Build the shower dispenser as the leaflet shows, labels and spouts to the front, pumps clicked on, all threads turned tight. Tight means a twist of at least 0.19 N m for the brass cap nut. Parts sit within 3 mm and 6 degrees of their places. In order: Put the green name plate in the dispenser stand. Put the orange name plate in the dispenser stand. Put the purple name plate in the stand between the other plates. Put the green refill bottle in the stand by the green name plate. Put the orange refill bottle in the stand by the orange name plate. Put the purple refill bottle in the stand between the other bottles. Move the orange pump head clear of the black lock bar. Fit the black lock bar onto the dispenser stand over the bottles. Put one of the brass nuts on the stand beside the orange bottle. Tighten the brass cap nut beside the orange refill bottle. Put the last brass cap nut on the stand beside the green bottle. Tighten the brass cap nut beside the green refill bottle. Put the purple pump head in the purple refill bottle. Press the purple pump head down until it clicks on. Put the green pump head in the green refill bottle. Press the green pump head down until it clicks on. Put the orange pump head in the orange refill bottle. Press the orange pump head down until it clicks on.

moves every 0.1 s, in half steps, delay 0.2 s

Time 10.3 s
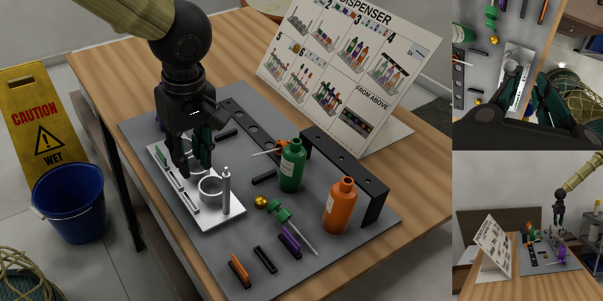C543 R485622373499600500414500448028e399487341

R555524412e544522454
R553538417e549526458
R541558434e553532470
R529568455e551534483
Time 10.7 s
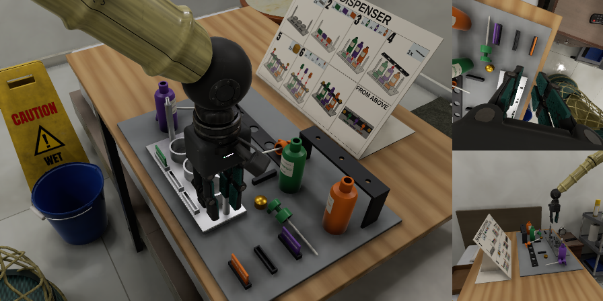C543 R498625353500600500414500448028e408491329

R515562476e540530495
R506544492e526520502
R500520500e512508504
Re503502503
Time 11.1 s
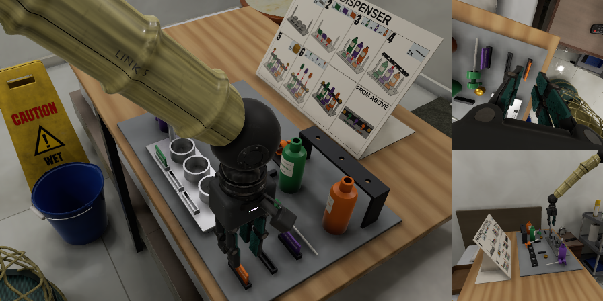C543 R504638342499600500414499448028e419498324

hold
hold
R500500500
R500502500
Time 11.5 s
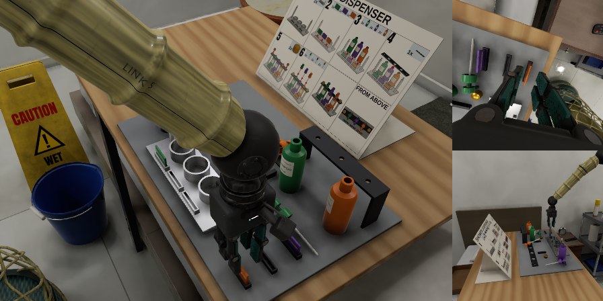C543 R505641342500600500414500448028e420499325

R498514501502502499500
R499526503
R501536502
R501536502
R500528500
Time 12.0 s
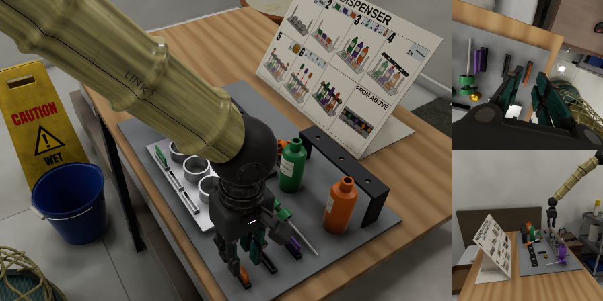C543 R504644342500600500414500449028e422500324

R500516500
R500508500
hold
hold
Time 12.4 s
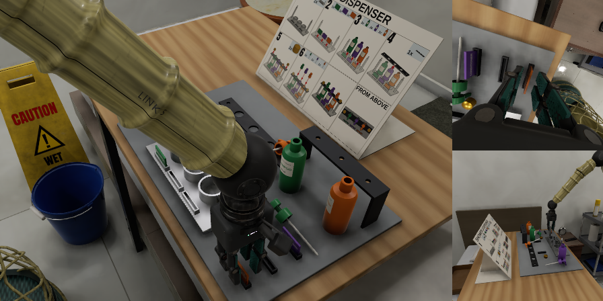C543 R505650342500600500414500449028e425503325

R498498501500500500472
hold
hold
hold
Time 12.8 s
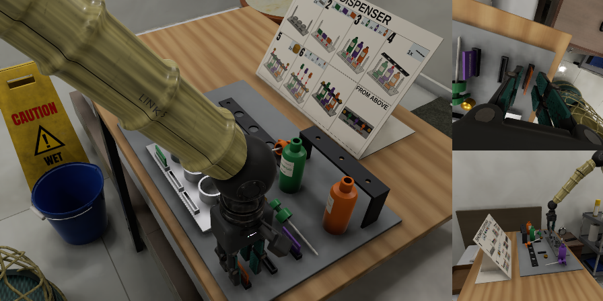C543 R505650342500600500414500449028e425503325

hold
hold
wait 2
R497484505e489492506
R492468513e478482511
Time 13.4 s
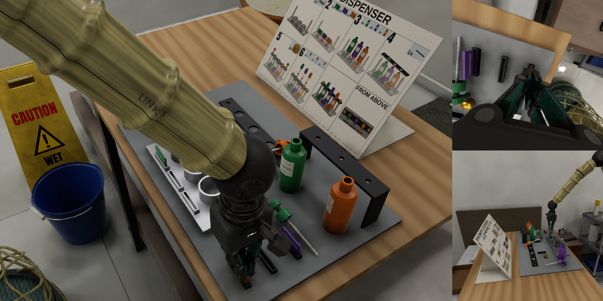C543 R504650342500600500414500449003e425503325

R475462538e468474525
R456464569e463472535
R447472583e459474549
R445472590e454474553
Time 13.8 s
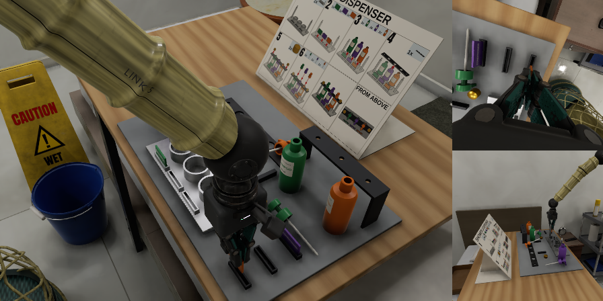C543 R501644348500600500414501449003e421500328

R443472588e454476551
R443474588e454478551
R445486583
R456498569501498502500
